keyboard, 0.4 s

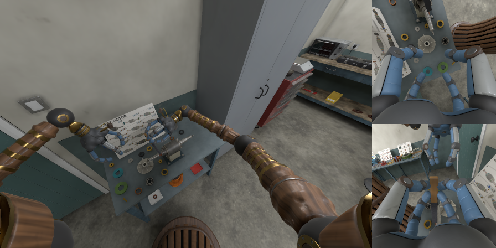R -219 598 455, -76 23 -61, -17 84 52, 24, tips 0 -23 176, 21 3 175, 4 21 175, -21 -2 175. L -396 610 375, 42 91 1, 80 -37 -47, 79, tips 0 49 179, 50 0 179, 0 -50 179, -49 0 179. Base. Head 0 46. Camera 895, 0 72 69, 100 0 0

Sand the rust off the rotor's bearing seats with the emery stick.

R> d14 f29 s10 i2 j2 x15
